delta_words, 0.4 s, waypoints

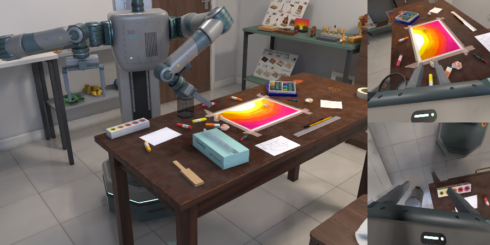R -418 519 1454, 0 100 0, 96 0 29, 128. L 87 596 1542, 69 65 33, 43 0 -90, 36. Base. Camera 686, -1 41 91, 100 2 0

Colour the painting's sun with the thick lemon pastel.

R right 0 L left 48 down 36 near 17 tipaway 2 cw 3 tipright 5 B500500500
